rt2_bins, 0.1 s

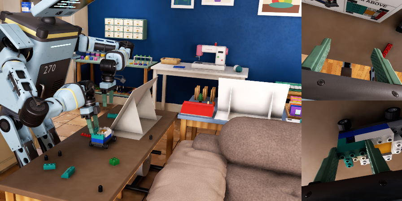R 369 -87 90, 21 0 -98, -1 100 0, 46. L 331 148 157, 0 0 -100, 0 -100 0, 70. Base. Camera 1056 -1364 655, -29 92 -28, 95 31 4

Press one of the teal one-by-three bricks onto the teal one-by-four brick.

0 128 128 130 128 129 128 124 128 128 128 128 128 128 92 128 128 128
